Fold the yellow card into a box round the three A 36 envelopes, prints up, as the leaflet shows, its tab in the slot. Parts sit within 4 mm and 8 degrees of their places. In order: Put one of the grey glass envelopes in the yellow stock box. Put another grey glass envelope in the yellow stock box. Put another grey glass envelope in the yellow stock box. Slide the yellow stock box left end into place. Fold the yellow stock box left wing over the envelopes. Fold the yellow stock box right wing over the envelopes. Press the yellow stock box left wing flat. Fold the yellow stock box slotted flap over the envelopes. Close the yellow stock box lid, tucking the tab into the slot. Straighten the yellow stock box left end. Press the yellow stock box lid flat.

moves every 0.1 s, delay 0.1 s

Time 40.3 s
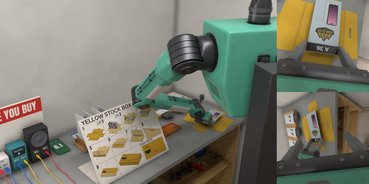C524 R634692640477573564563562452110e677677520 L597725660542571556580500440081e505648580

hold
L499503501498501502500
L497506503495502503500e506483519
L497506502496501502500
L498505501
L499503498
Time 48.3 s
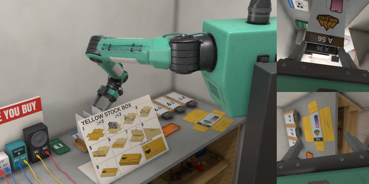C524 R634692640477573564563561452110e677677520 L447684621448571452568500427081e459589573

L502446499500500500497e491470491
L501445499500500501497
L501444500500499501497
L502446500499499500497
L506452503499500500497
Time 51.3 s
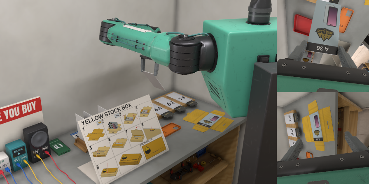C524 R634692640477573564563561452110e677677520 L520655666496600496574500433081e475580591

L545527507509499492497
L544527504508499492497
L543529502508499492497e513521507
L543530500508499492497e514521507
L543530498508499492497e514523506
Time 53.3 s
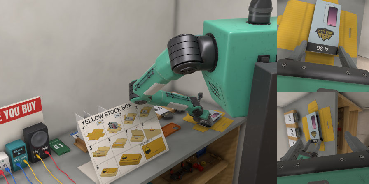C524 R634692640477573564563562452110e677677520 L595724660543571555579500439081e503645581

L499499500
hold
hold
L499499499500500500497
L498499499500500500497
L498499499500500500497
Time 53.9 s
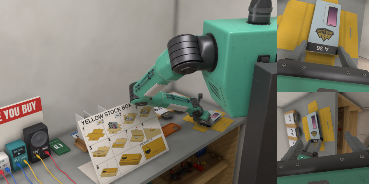C524 R634692640477573564563562452110e677677520 L595724661543571556579500439081e503645581

hold
hold
L502503500499499500497
L504506501499499500497
L503507500499499500497
L501506499500500500497
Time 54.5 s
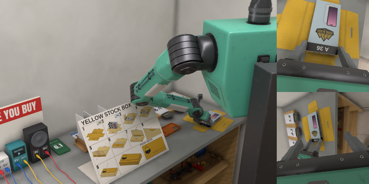C524 R634692640477573564563561452110e677677520 L596727661542572555580499440081e505646582

L500503499500500500497
L499501499500500500513
hold
hold
hold
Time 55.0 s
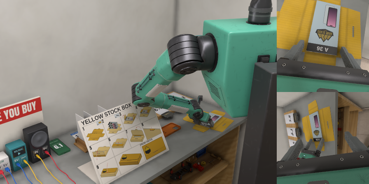C524 R634692640477573564563562452110e677677520 L596728661543572555580499440094e505647581

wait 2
L500492499500500500506e498494505
L500485500500500501511e495489508
L497478501497500503500
L493473500493501506500
L483467504490502508500
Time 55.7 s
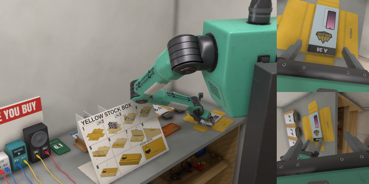C524 R634692640477573564563562452110e677677520 L595721661540575552580499440105e502638587

L473463508488502510500
L465464510488502510500
L460467509488502510500
L456471508489502509500
L454473508490501509500e485466505
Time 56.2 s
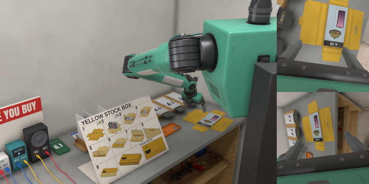C524 R634692640477573564563562452110e677677520 L577703665528590533578499437105e493613597

L452475506491501509500e484470501
L452477504491502508500e484476498
L450479502491501508500e484481496
L450480500492501508500e484484494
L449481497492501508500e484484493
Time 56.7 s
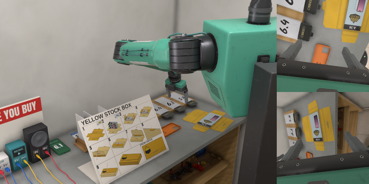C524 R634692640477573564563561452110e677677520 L551690667514598516576499435105e483599595

L449483495492501508500e485484493
L449485492492501508500e485485492
L449485491492501507500e484487490
L449486488493501507500e485488491
L449487486493501508500
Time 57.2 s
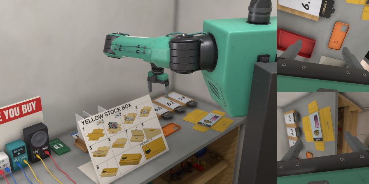C524 R634692640477573564563561452110e677677520 L522682663502600501575499433105e473591589

L449488484493501508500
L450489482493501507500
L451490480493501507500e486490488
L451491479493501508500e487489488
L452492477493501508500e487492487
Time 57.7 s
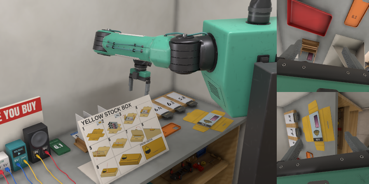C524 R634692640477573564563561452110e677677520 L495676652488598487573500432105e464585580

L452494475493501507500e486495485
L453494473493501507500e486495484
L453495472493501508500e487496484
L454496472493501508500e488495484
L455498470493502508500e489495485
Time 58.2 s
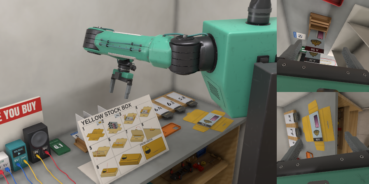C524 R634692640477573564563561452110e677677520 L468674637475593474572500430105e456582570

L456499469493502508500
L457500468493501508500
L458502467492501509500
L459503467492501509500e493501489
L459506466492501510500e493506487
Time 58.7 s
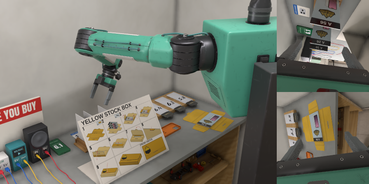C524 R634692640477573564563561452110e677677520 L444675619462584462570499429105e451581560

L462508467491502511500e494513488
L471509474492502510500
L481508483494501508500
L492504491
L500500497499500501500
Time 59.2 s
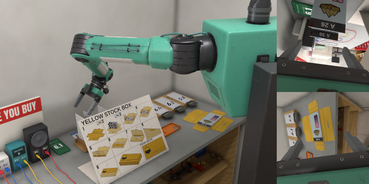C524 R634692640477573564563561452110e677677520 L428680605448571452568500427105e449586556

hold
hold
L501499499
hold
hold
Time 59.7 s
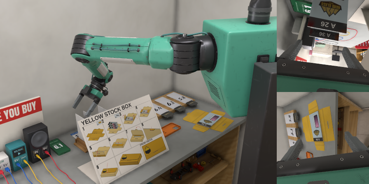C524 R634692640477573564563561452110e677677520 L428680605448571451568500427105e449586556

L503499500
hold
hold
hold
L500511498500500501497
L500523497
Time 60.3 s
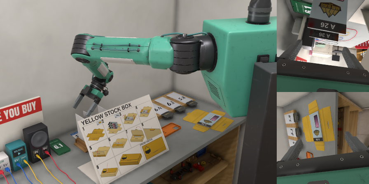C524 R634692640477573564563561452110e677677520 L429682605448570451568500427103e450587557

L500522497500501500497
L501514499
L501506499500500500497
hold
hold
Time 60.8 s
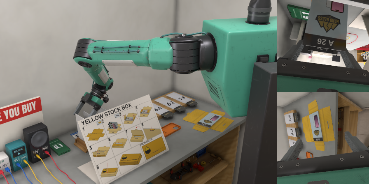C524 R634692640477573564563561452110e677677520 L428690604448570451568500427097e451591559

L501499499501500500497
L501499499501500500497
L501498499500500500497
hold
L502498499500500500497
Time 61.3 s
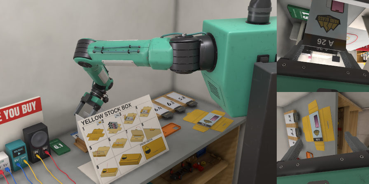C524 R634692640477573564563561452110e677677520 L428690604448570452568500427091e451591559

L502499499
L501499499500500500497
hold
L501498499500500501497
hold
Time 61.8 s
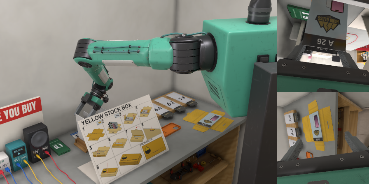C524 R634692640477573564563561452110e677677520 L428690604448570452568500427082e451591559

L501499499500500500497
hold
L502497499500500500497
L502491499500500500497
L501481500500500500497
L501466500500500500497
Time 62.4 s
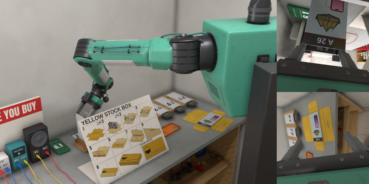C524 R634692640477573564563561452110e677677520 L428686604448570451568500427081e450590558

L502453499500500500497
L502446499500500500497
L501444499500500500497
L501444499500500500497
L503446501500499501497e497479491
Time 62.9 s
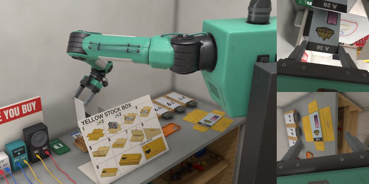C524 R634692640477573564563561452110e677677520 L428661604448571452568500426081e445578548

L508452505500499501497
L515459511500500500497
L527469519504499495497
L537476527508498491497
L542484531509498490497e509492519
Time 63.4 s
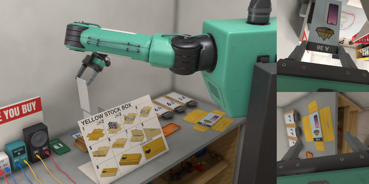C524 R634692640477573564563561452110e677677520 L437639612452575455569500427081e447571549

L545490532508499490497e511495523
L547495532508499490497e512498524
L547499532508499491497e513499524
L547502531508499492497e514502525
L547505530508499492497e515505526
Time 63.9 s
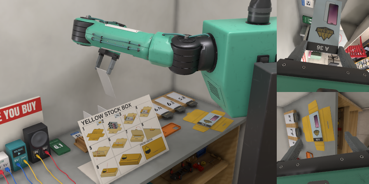C524 R634692640477573564563561452110e677677520 L463636633468590469570500429081e453570562

L548508529507499492497e516505525
L545508526507499493497e516505524
L529505515504499495497
L510501504502500498497
hold
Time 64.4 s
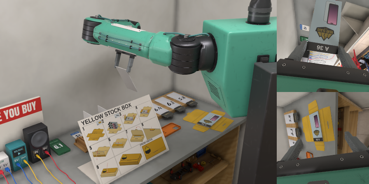C524 R634692640477573564563561452110e677677520 L480640645478595477571500430081e458572571

hold
hold
hold
L522505511503499497500
L542512521506499494500
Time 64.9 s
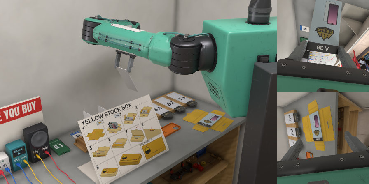C524 R634692640477573564563561452110e677677520 L483641646480596479572500430081e459573573

L550515524507499493497e519511524
L550516523507499493497e519510522
L550518520508499493497e518513520
L549520518508499492497e517516518
L548522516508499492497e517516516
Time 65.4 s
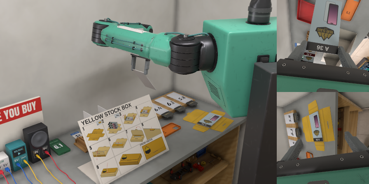C524 R634692640477573564563561452110e677677520 L507650659491599491573500432081e468579584

L548523514508499493500e518517516
L548525512508499493497e518518515
L548526510508499492497e517519513
L547527507508499492497
L546528505508499492497
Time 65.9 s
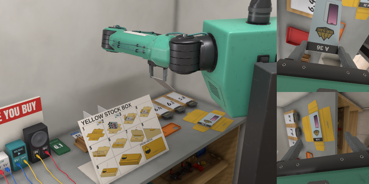C524 R634692640477573564563561452110e677677520 L535666668506600507575500434081e477589592

L545529503508499492497
L545530500508499492497
L544532497509499492497e515523505
L543533495509499492497
L542533493509499492497
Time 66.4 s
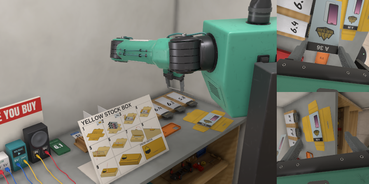C524 R634692640477573564563561452110e677677520 L557682670518596521576500435081e485602595

L540534491509499492500
L538535489509499492497
L537536488509499492497
L535537487510499492497e516536493
L533538486510498491500
